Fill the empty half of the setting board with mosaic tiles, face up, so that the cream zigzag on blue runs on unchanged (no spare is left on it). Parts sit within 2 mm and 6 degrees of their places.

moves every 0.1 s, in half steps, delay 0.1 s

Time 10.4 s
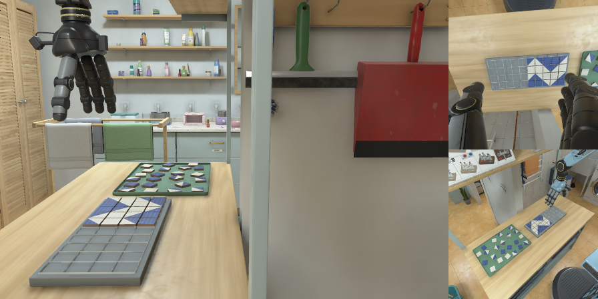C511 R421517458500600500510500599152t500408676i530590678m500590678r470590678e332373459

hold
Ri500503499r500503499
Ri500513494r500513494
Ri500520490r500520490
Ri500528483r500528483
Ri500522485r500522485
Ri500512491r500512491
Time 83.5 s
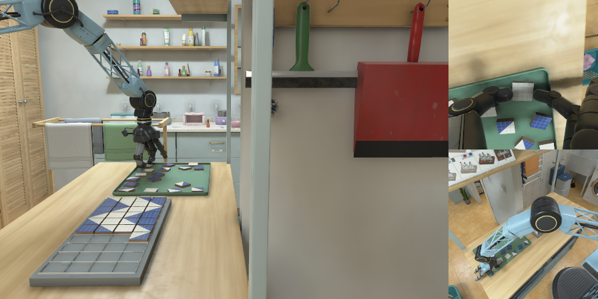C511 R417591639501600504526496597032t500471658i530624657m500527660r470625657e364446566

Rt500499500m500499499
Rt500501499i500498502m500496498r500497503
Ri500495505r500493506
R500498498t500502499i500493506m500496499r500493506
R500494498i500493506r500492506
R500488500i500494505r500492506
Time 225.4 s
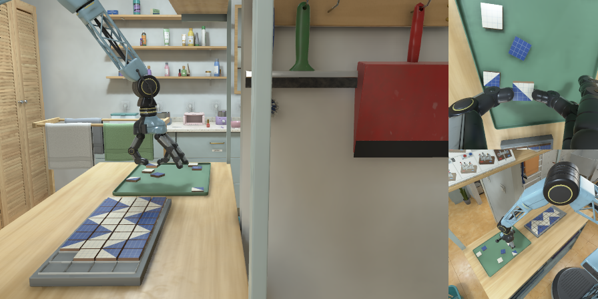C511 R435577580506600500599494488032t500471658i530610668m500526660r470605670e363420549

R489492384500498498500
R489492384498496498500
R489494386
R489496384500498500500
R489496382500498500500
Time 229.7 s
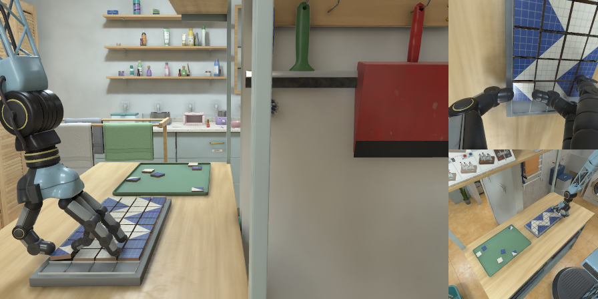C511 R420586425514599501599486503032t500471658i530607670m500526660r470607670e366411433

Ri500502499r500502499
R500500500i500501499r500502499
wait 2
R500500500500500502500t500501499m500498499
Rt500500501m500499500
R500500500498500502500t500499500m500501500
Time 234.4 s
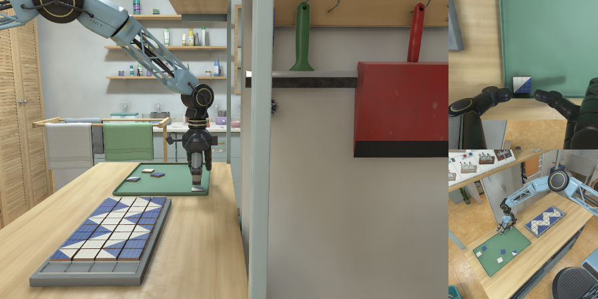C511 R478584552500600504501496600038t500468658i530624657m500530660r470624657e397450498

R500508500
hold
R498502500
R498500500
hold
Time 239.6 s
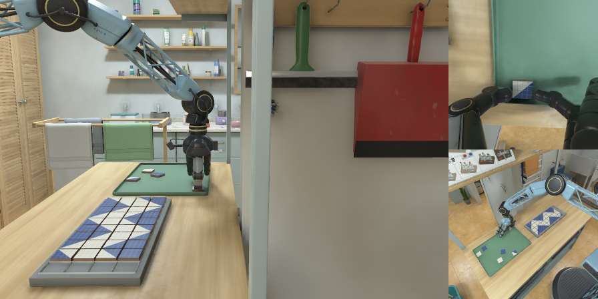C511 R478590556500600502494498600038t500468657i530624657m500530660r470624657e398455502

R500506498
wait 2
Rt500500501
hold
Rt500502501m500498500
Rt500505500m500495500
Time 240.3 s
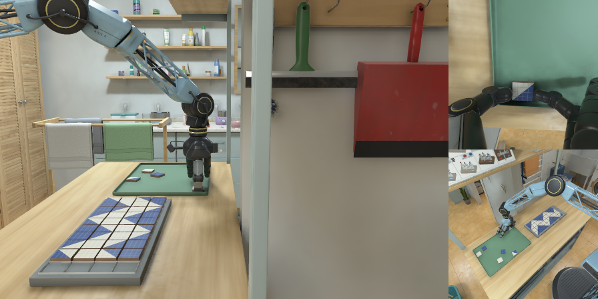C511 R478591555500600502494498600038t500468658i530624657m500530660r470624657e398456502

Rt500505500m500495500
Rm500495500
Rt500499499m500499499
Rt500501498i500498501m500496498r500498501
Ri500495504r500495505
R500498500t500502499i500493506m500496499r500493506
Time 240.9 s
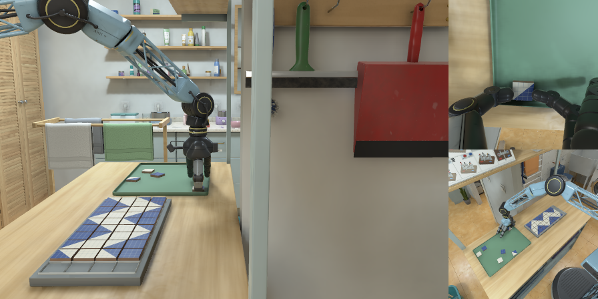C511 R478591555500600502494498600032t500470658i530624658m500526660r470624658e398456502

R500494500i500492506r500492506
R500488500t500503499i500492506r500492506
R500484498i500494505r500493505
R500478500i500493505m500496498r500492505
R498474498i500495503r500493504
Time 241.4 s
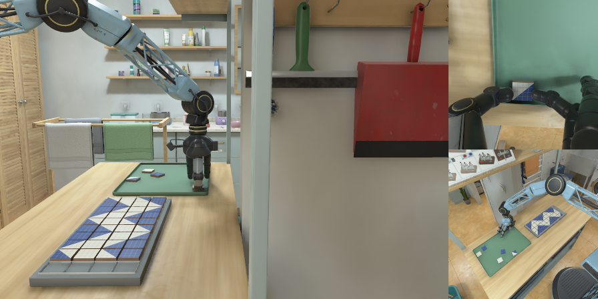C511 R478589555500600502494498600032t500470658i530613666m500525660r470614666e397454502

R497468486i500499500r500494504
R494466466i500499500
R491468442502502500500i500497502
R488472425e492456434
R483476407502500502500
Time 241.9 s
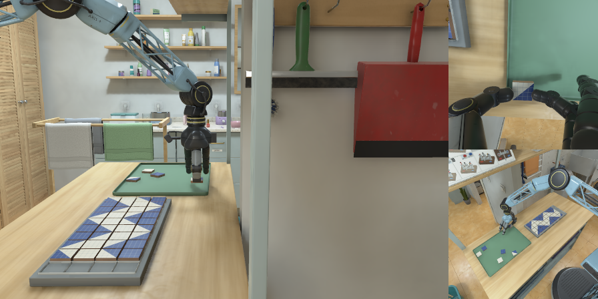C511 R476580547501600502495498600032t500470658i530607670m500525660r470606671e395443493

R482480397502500502500
R482482393502500502500
R482486393504502502500
R482490391
R482492391502500502500
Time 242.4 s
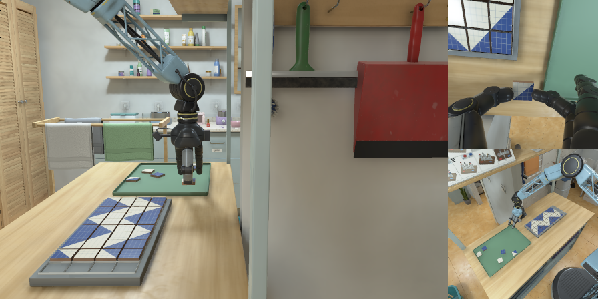C511 R472576523500600505495495600032t500470658i530606671m500525660r470606671e392435476

R480492393502500502500
R480492393
R482494391504502500500
R482496391
R482498391504500502500
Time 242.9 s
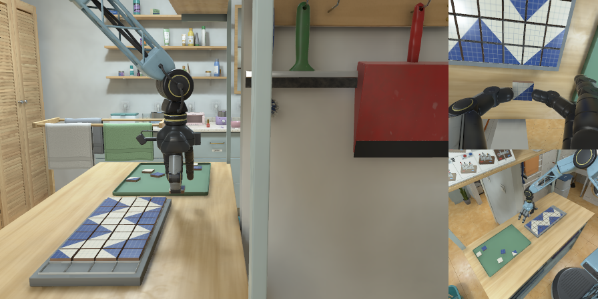C511 R466574492500600508496492600032t500470658i530606671m500525660r470606671e385428452

R482498393
R482500391502502502500
R482500391502502500500
R482500391502502500500
R480502393502500500500
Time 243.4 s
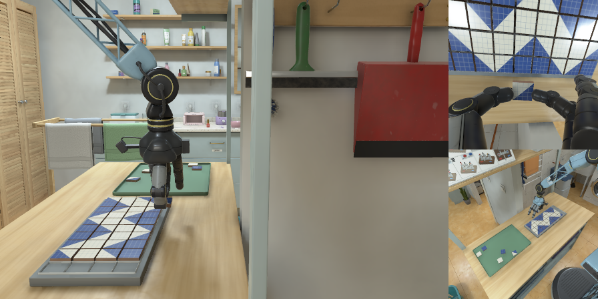C511 R462574466500600510497490599032t500470658i530606671m500525660r470606671e379427437

R480504393502500502500e468514426
R482506393502500502500e468518428
R482508391504502500500e468518434
R482510395e468518440
R483512405
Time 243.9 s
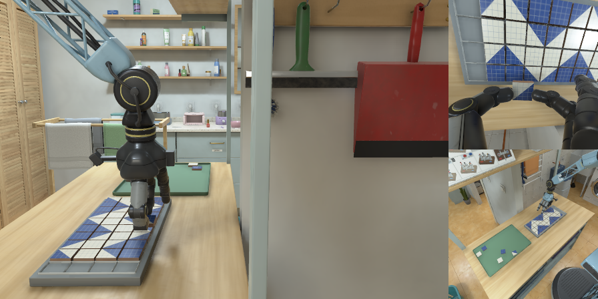C511 R456575435500599513498487599032t500470658i530606671m500525660r470606671e369431416

R485514417
R486516435502500502500
R491516448
R494516466
R497518480
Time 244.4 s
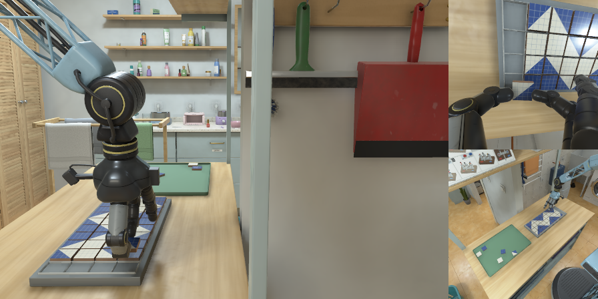C511 R453579417499599514498486599032t500470658i530606671m500525660r470606671e365436408

R500516492
R500514496
R500510500498500498500
R500508502
R500504502
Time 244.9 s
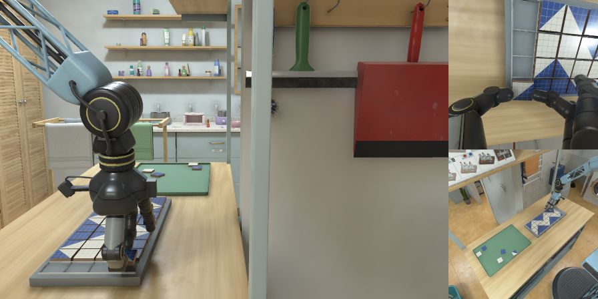C511 R453583415500599514498486599032t500470658i530605671m500525660r470606671e365439407

hold
hold
hold
R500506498502502500500
R502514496i500501499r500501499
R500516496m500496499
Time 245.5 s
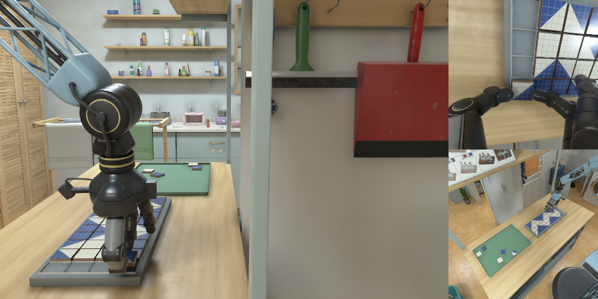C511 R453584415500599514498486599032t500470658i530606671m500525660r470606671e365439407

R500510500i500502498r500502498
R500504502i500503498
R500502500t500502499r500502499
Rr500502499
Ri500501499r500502499
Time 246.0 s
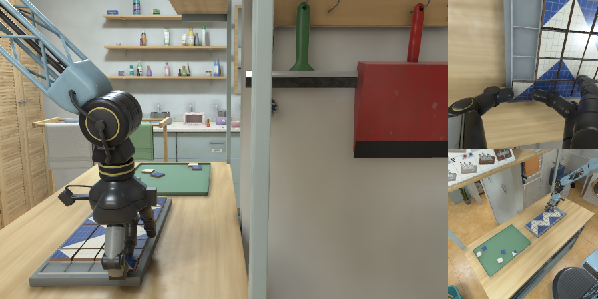C511 R453586414500599514498486599032t500471658i530608669m500526661r470608669e366441406

Ri500501499
hold
Rm500497499
R500500500498500500500t500501500m500499500
Rt500499500i500499501m500501500
R500500500498500500500
R500498500498500500500t500498500m500502500
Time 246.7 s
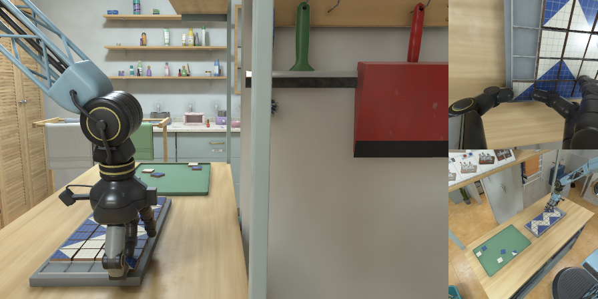C511 R453587414500599513499487599032t500470658i530609668m500526661r470609668e366441407

Rt500497500i500506496m500504500r500506496
R498494500t500498500i500511492r500511493
R498490500i500512491m500502499r500512491
R500484500i500510493r500509493
R500480502i500506495r500505495
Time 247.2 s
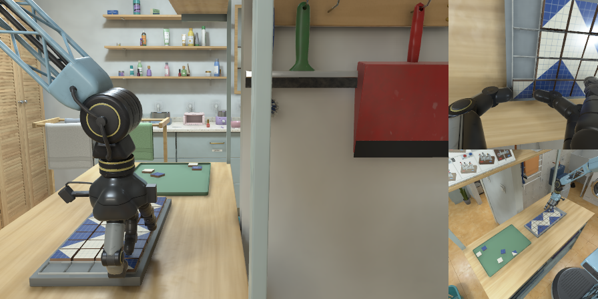C511 R453584414500599513499487599038t500468657i530621660m500529660r470621660e366439407

R500474504i500504497r500503497
R497468520r500502498
R494468540498502500500
R490474567
R487480587
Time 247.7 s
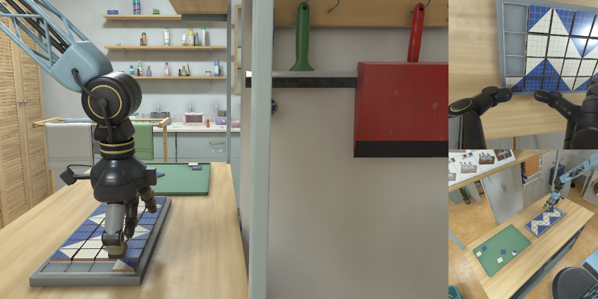C511 R452577422500599512499488599038t500468658i530625657m500529660r470625657e365431412

R486486599500502500500
R484488605
R484488609500502502500
R484490611498502502500
R484492611498502500500
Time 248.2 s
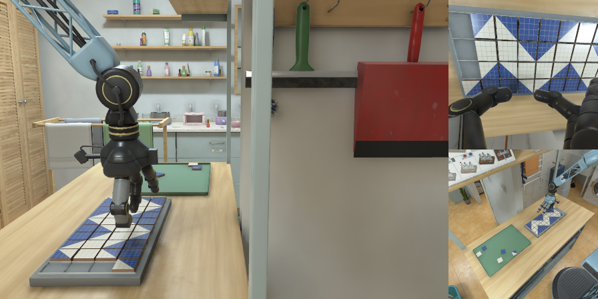C511 R448574447500599511501489599038t500468658i530625657m500529660r470625657e368423423

R482494613500502500500
R482494609500504500500
R484496609
R484496611498502500500
R482498611498502500500
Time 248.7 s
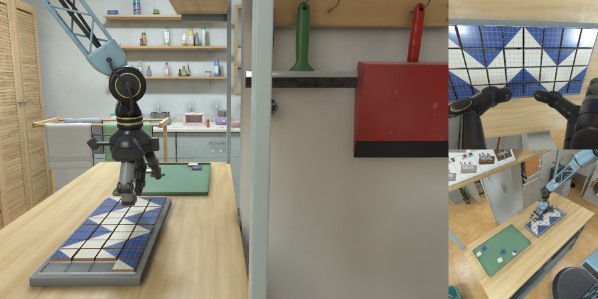C511 R444573476501600510504490599038t500468658i530625657m500529660r470625657e373416441

R482498611
R484498609500502500500
R484500609500504500500
R484500611
R482500611498502500500
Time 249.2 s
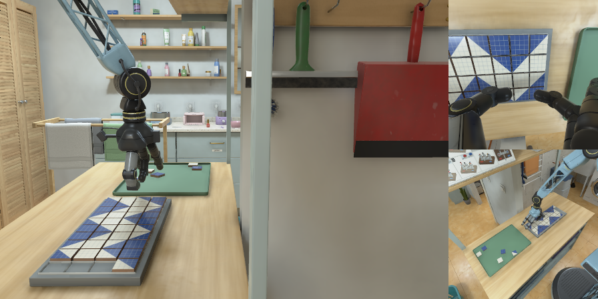C511 R439573508501600509507491599038t500468658i530625657m500529660r470625657e378412466

R482500611498502500500
R482500611498504500500
R484502609
R484502609500502500500
R484502611500502500500
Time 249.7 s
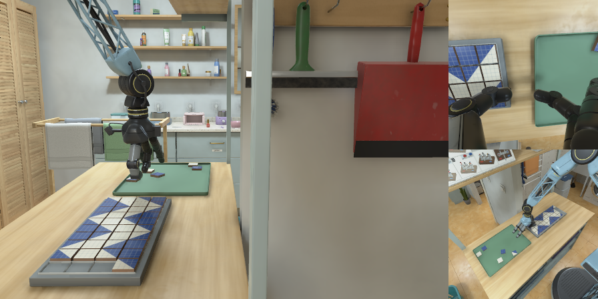C511 R435573537501600507510493599038t500468658i530625657m500529660r470625657e380412488

R482502611498502500500e502512574
R482504609498502500500e500516574
R482506609500502500500
R484504611500502500500
R482504611498502500500
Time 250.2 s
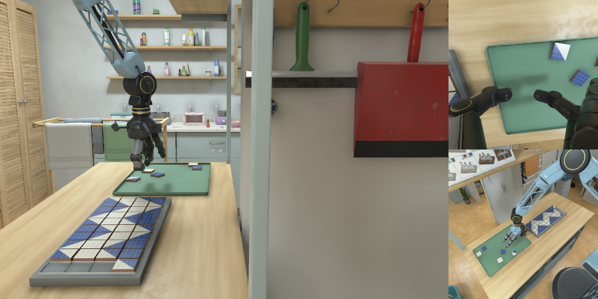C511 R431574566500600506512494599038t500468658i530625657m500529660r470625657e380416508

R482506609498504500500
R484508609
R484508609
R482512609500502498500
R484512607
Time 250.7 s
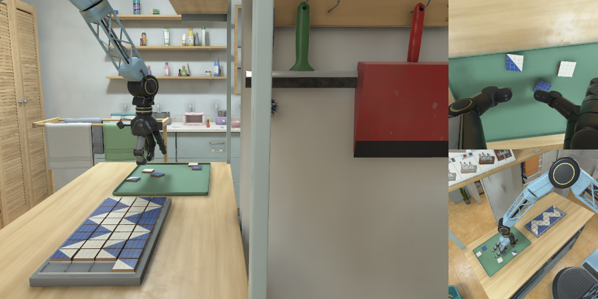C511 R427576592500600504514496599038t500468658i530625657m500530660r470625657e378422524

R484512599500502500500
R487512585
R490514567
R493516550
R496516534
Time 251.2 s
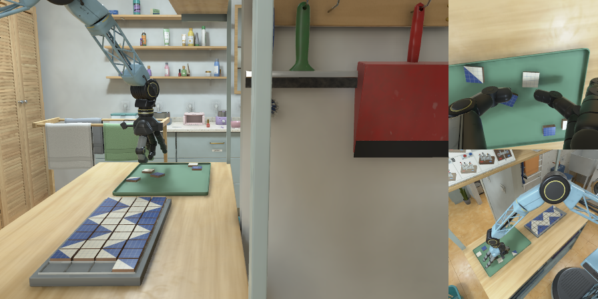C511 R423581616500600504516497599038t500468658i530625657m500530660r470625657e375433542

R497516520
R497516510
R500512504
R500510500
R500508498
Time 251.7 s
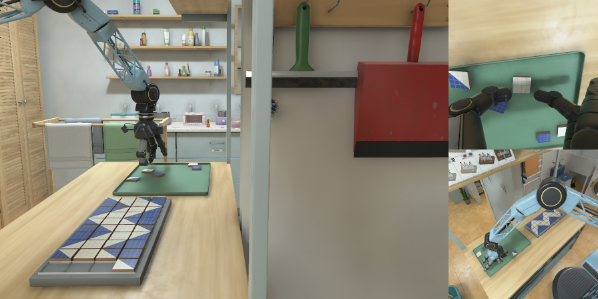C511 R423584619500600504516496599038t500468658i530625657m500530660r470625657e376437545

hold
hold
hold
R498514498
R496528498
R496530498
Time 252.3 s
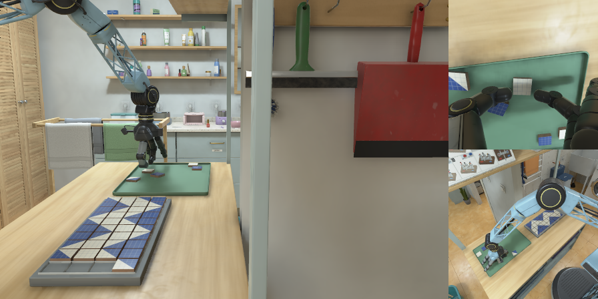C511 R423588619500600504515496599038t500468658i530625657m500530660r470625657e376439546

R498518500
R498510498
hold
R500504500
R500500500
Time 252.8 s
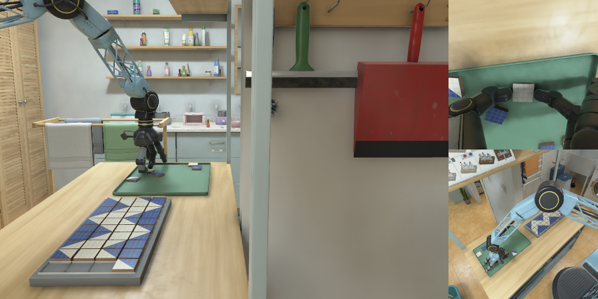C511 R422591619500600504515496599038t500468658i530625657m500530660r470625657e376441546

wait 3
Rt500502500m500498500
Rt500505500m500495500
Rt500505500
Rt500504500m500495500
Rt500499500m500498499
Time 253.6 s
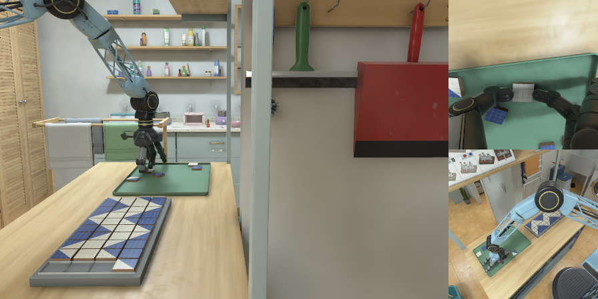C511 R422591618500600504515496599032t500471658i530625657m500526660r470625657e376441546

Rt500501499i500497503m500496498r500495505
Ri500494505r500493506
R500498500t500502499i500492507m500496499r500493506
R500496498i500493505r500493506
R500490500t500503499i500494505r500492506
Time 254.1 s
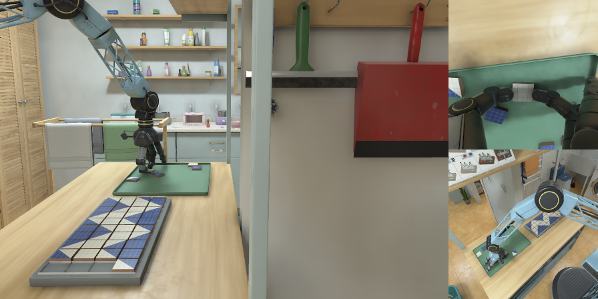C511 R422591619500600504515496599032t500470658i530619662m500526660r470618663e376441546

R500484500r500494504
R500478500i500495504r500498502
R500472496i500499501r500497502
R501468482
R504468464r500498501
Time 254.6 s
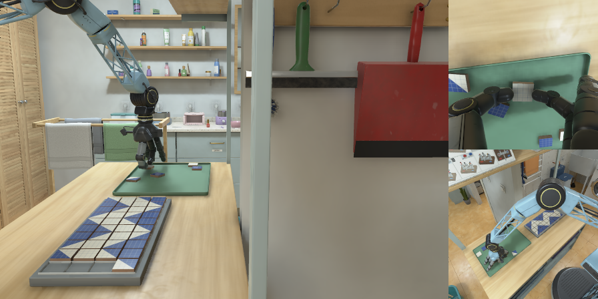C511 R422585617500600504515496599032t500471658i530613667m500526660r470610668e375436544

R507472440r500499501
R510476421500498500500r500498501
R510480403502498500500
R510482393502498500500r500500499
R510484387r500499500
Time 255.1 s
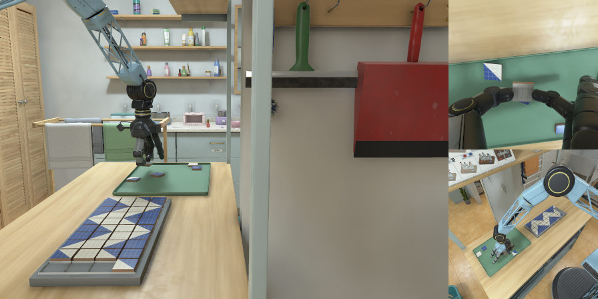C511 R425579596501600505514495599032t500471658i530613667m500526660r470608670e377424530

R510488389500498500500r500498501
R510490389500496502500
R512490389
R512492387502498500500
R512492389502498500500
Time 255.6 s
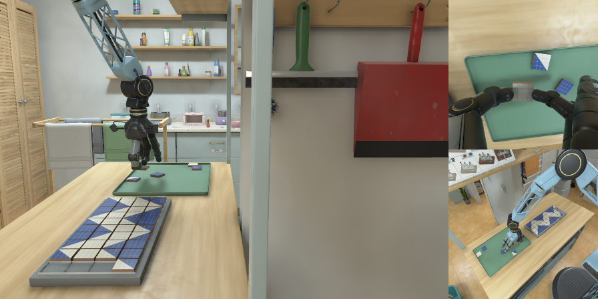C511 R427576567501600507512493599032t500471658i530613667m500526660r470606671e379415510

R510494387500496502500
R512494389500496502500
R510496389
R510496387502498500500
R512496387
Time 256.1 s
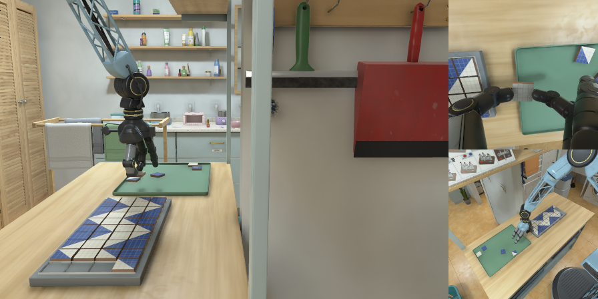C511 R430575538501600508509492599032t500471658i530613667m500526660r470606671e379411488

R512496387502498500500
R510498389502496502500
R510498389
R512500387500498500500
R512498389500498500500
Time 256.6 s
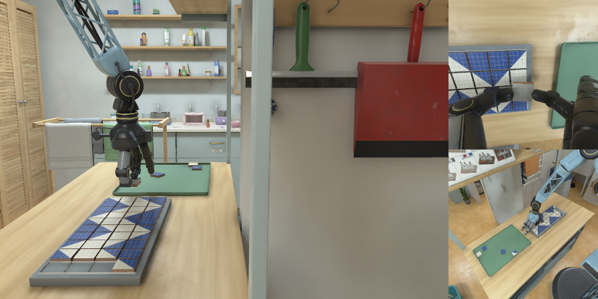C511 R433574508500600510506490599032t500471658i530613667m500526660r470606671e377410466

R510500389502496500500
R510500387
R512502387502498500500e481514407
R512500391502498500500
R512502389502498500500
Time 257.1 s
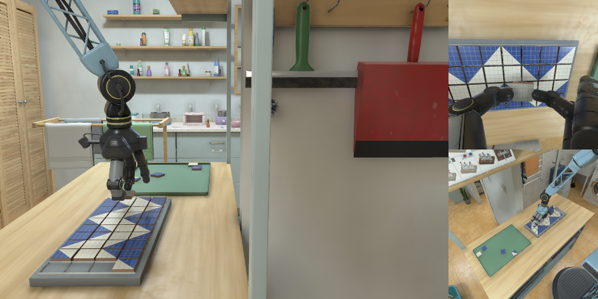C511 R436574479500599511503489599032t500471658i530613667m500526660r470606671e372413442

R510502389502496500500
R510504387
R512504389500498500500
R512506389500498500500
R510506389502498500500
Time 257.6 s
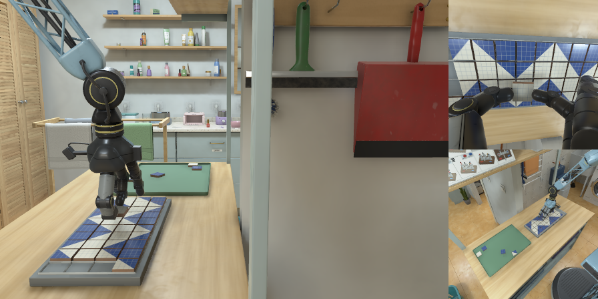C511 R438575450500599513500487599032t500471658i530613667m500526660r470606671e365418423

R510510389502498500500
R510510391
R510512403500498500500
R509512413
R506514430
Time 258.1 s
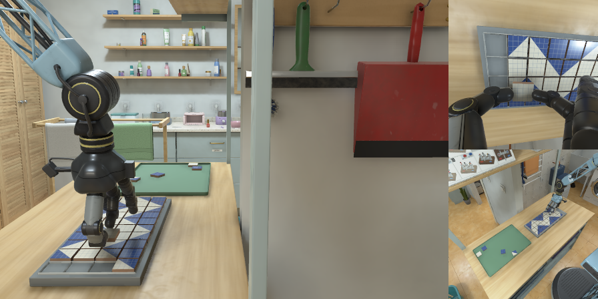C511 R441578423499599514499486599032t500471658i530613667m500526660r470606671e360427408

R505512446
R502514466
R503516478
R501516490
R502514496500500498500
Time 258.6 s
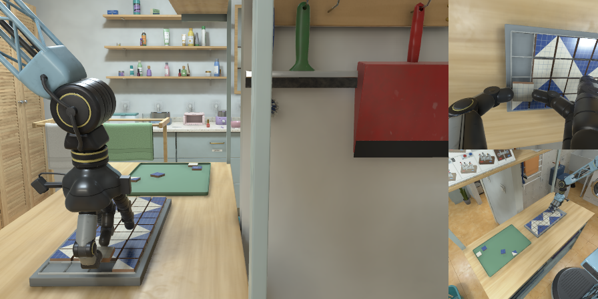C511 R442582414499599514499486599032t500471658i530613667m500526660r470606671e359432404

R500510500
R500506500
R500504502
hold
hold
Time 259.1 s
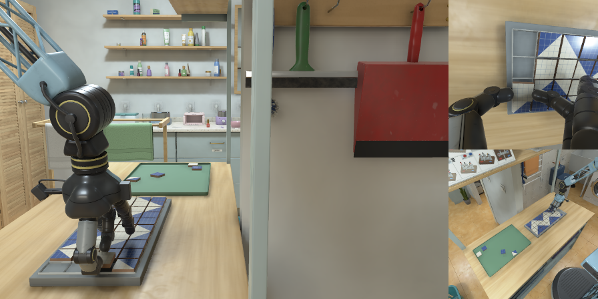C511 R442584414500599514499486599032t500471658i530613667m500526660r470606671e359434403

hold
R498506500
R498512502r500501500
R500512502i500502498r500501499
R500508500t500502499r500502499
R500504500
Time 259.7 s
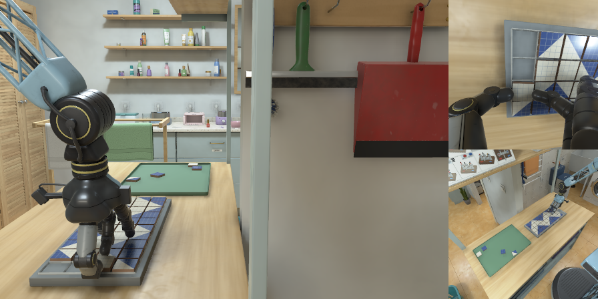C511 R442586414500599514499486599032t500471658i530611668m500526660r470607670e360435403

Ri500504497r500502499
Ri500506496r500501499
R500500500r500501499
hold
hold
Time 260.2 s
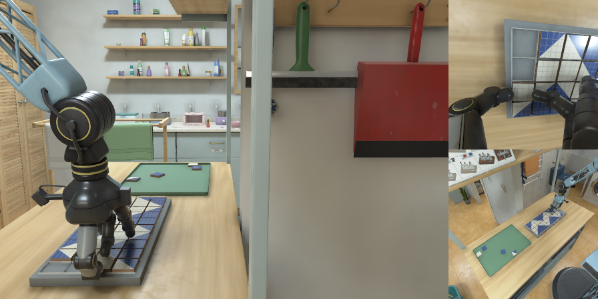C511 R442586414500599514499486599032t500471658i530616665m500526660r470609669e360435403

Rt500501500m500498500
R500500502498500500500t500501500i500499501m500499500r500499500
Rt500499500m500501500
R500500502498500500500
R500498498t500498500m500502500
R500494498t500497500i500503498m500504500r500506497
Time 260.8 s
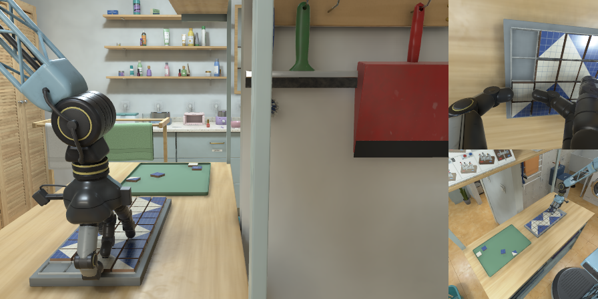C511 R442587414500599513499487599033t500470658i530615665m500526660r470608669e361434404

R500490500t500498500i500506495r500511493
R498484502r500512491
R500478500r500509493
R500472502i500505496r500507495
R495470520i500505496
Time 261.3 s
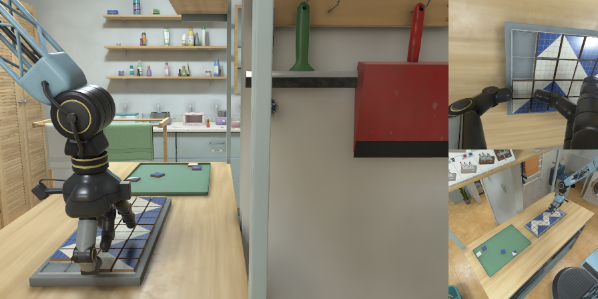C511 R442583414500599513499487599038t500468658i530618663m500530661r470620661e360432405

R492468543498502502500i500505496r500502498
R490472569i500504496
R487478589498502500500r500503497
R484484599498504500500i500503497
R484486607498504500500i500503497
